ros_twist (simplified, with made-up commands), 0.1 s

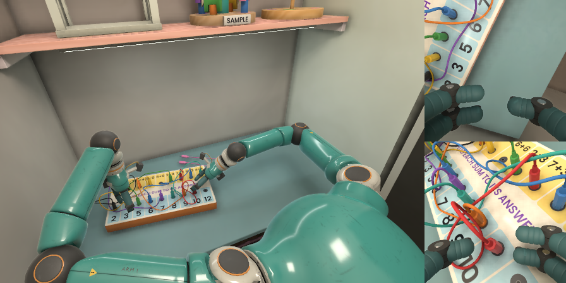R 543 85 76, 41 60 -69, 64 -73 -25, 38, tips 0 -29 130, 12 27 130, -12 25 130. L 503 351 169, 0 0 -100, -100 -10 0, 22, tips 0 20 129, 12 -18 130, -12 -19 130. Base. Camera -77 373 716, 72 -44 -54, -55 -84 -4

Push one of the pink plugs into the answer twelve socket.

right_twist: {linear: {x: 0.000, y: -0.005, z: 0.009}, angular: {x: 0.14, y: -0.06, z: 0.00}}
right_gripper: {position: 0.040}
right_thumb: {thumb_x: 0.000, thumb_y: 0.000, thumb_z: 0.000}
right_index: {index_x: 0.000, index_y: 0.000, index_z: 0.000}
right_middle: {middle_x: 0.000, middle_y: 0.000, middle_z: 0.000}
left_twist: {linear: {x: 0.000, y: 0.000, z: 0.000}, angular: {x: 0.00, y: 0.00, z: 0.00}}
left_gripper: {position: 0.022}
left_thumb: {thumb_x: 0.000, thumb_y: 0.000, thumb_z: 0.000}
left_index: {index_x: 0.000, index_y: 0.000, index_z: 0.000}
left_middle: {middle_x: 0.000, middle_y: 0.000, middle_z: 0.000}
cmd_vel: {linear: {x: 0.000, y: 0.000}, angular: {z: 0.00}}
